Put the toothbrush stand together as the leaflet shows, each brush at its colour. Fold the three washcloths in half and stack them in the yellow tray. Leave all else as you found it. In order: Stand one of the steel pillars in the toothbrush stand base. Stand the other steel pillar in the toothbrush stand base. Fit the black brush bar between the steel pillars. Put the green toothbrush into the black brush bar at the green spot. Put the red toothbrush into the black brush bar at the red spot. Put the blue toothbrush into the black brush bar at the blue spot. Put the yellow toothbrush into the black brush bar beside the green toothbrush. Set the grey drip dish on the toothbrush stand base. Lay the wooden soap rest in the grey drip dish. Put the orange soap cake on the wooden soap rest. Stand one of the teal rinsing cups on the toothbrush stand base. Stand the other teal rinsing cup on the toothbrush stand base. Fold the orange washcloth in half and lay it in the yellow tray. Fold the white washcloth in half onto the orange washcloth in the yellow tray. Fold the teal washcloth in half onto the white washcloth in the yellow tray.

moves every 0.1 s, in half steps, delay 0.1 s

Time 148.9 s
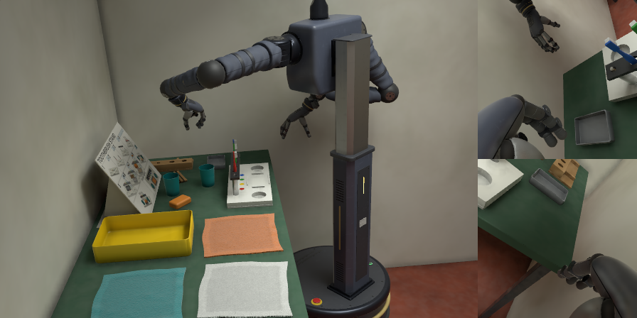C523 R551708810500600500400500507096t515488623i521606624m504606625r487607622l472604602e655665811 L439669754481594529416500446034t515478625i523429626m506429626r490460566l479461560e469597670

L419502531504468505500
L418502532504468505500
L418502532503470507500
L420502534503470507500
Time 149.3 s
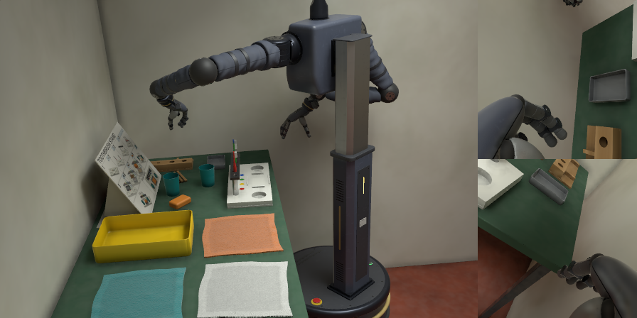C523 R551708810500600500400500507096t515488623i521606624m504606625r487607622l472604602e655665811 L420669761472593525431499427034t515478625i523429626m506429626r490460566l479461560e463596678

L420504534504468505500
L418504532502468504500e469494547
L418502532502468504500e470494550
L418502532504468505500e471496551
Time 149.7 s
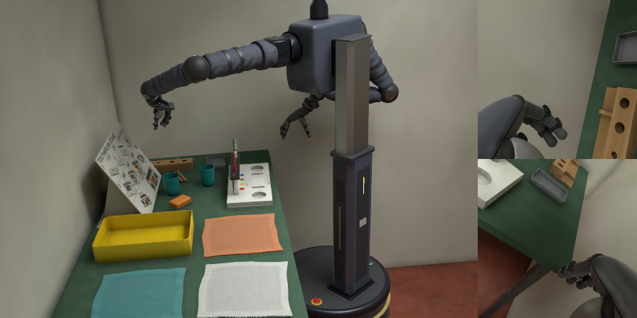C523 R551708810500600500400500507096t515488623i521606624m504606625r487607622l472604602e655664811 L400670769463591518453499412034t515478625i523429626m506429626r490460566l479461560e454595690

L418502532503468507500e473500555
L417500534503468507500e478506558
L418504532504468505500e476516561
L422506530502470504500e482514563
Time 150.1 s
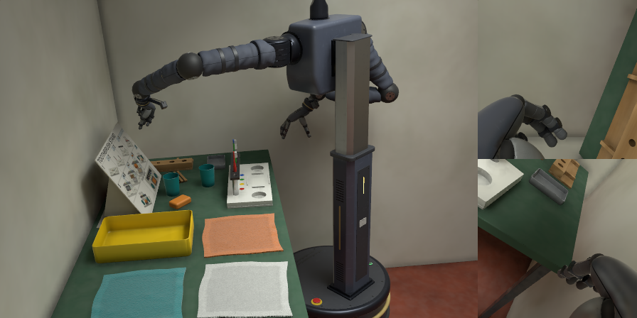C523 R551708810500600500400500507096t515488623i521606624m504606625r487607622l472604602e655665811 L381670776456589511476500403034t515478625i523429626m506429626r490460566l479461560e449597703

L439508523500476503500
L457512516500482503500
L467516508500484503500
L467516508499484502500
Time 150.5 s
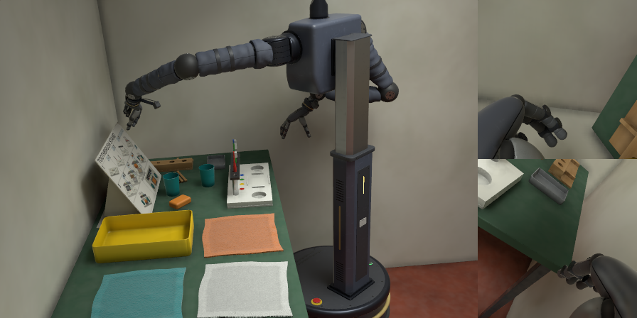C523 R551708810500600500400500507096t515488623i521606624m504606625r487607622l472604602e655664811 L368672780454589504492500400034t515478625i523429626m506429626r490460566l479461560e446600713

L467516508500484500500
L469516510500486500500e496528537
L479520505
L493524500
